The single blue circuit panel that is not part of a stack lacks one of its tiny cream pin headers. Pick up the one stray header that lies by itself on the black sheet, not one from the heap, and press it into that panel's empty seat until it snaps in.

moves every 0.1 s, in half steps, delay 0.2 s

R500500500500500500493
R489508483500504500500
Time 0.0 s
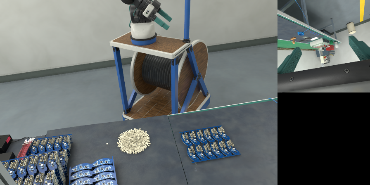C533 R530577508575564483523498597110

R472522459501510502486
R457534437501516502500
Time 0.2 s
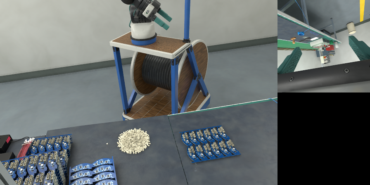C533 R529578507575564483524498597110

R448540424501520502493
R444542419503522503500
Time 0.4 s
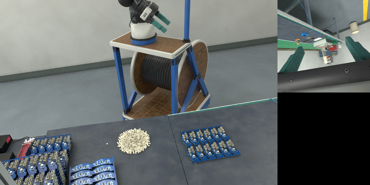C533 R524581500573564479530498596096

R444544419501522504492
R444544419501522504500
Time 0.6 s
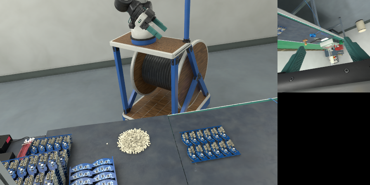C533 R518586491571565474537497593089

R446544418503522503493
R444542419501522502500
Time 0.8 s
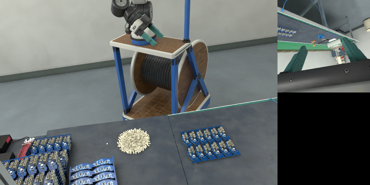C533 R512591482568566468545497589081

R444542419500522503493
R444542419501522504500
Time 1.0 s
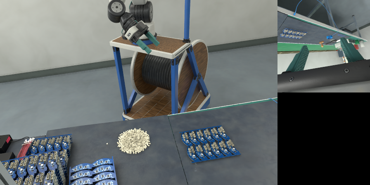C533 R506596473565567464552497586074

R444542419501522504493
R444542419503522503500
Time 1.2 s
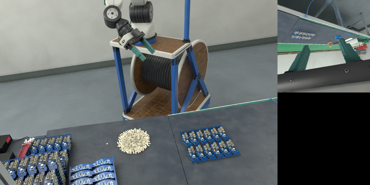C533 R499601465561568459558497581067

R447542419501522502500
R446544418500522503500
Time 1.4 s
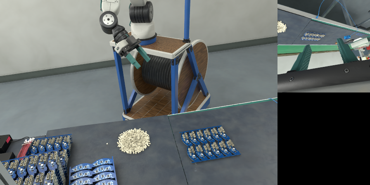C533 R493605456556569455565497576060

R444542419501522504500
R444542419501522504500
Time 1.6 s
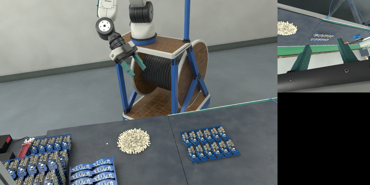C533 R487610447552570451571497571060

R444542419501522502500
R446542418501522502500
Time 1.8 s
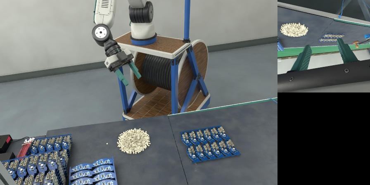C533 R481615438547571447576498565060

R446542418501522504500
R446542418501522504500
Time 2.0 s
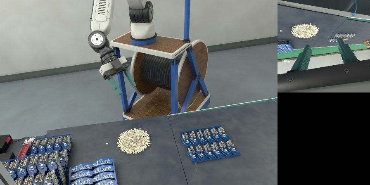C533 R475620429542571444581497558060

R444540419500522503500
R444540419500522503500
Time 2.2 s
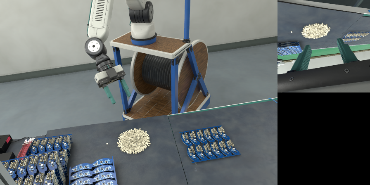C533 R469625420537573442586498551060

R446540418503522503500
R448540421503520503500
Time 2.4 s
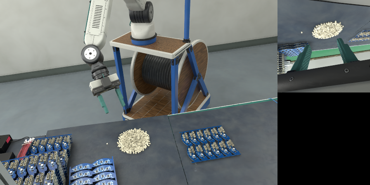C533 R462629411531573439590498544060

R452536428500518503500
R462528444500516503500
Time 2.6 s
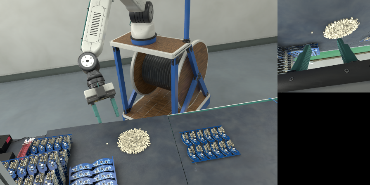C533 R456634402526574438593499537060

R476516461500512503500
R488506479
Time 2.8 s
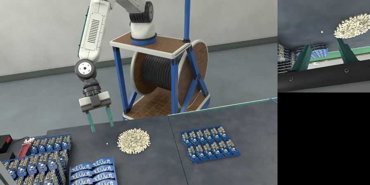C533 R452638396522575437595499532060

R495502491
hold
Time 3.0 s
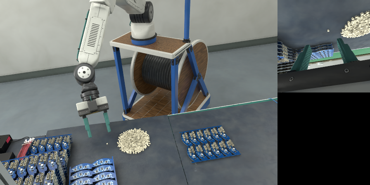C533 R450639393520575436596500530060

hold
R501500502499500498464
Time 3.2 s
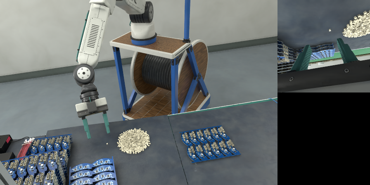C533 R450639393520574436596500530060

R507504499492496494500
R512508496486492489500
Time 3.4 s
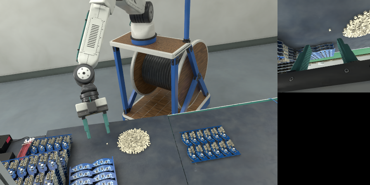C533 R450639393520574436596500530060

R515512496480492485500
R515510496477494488500
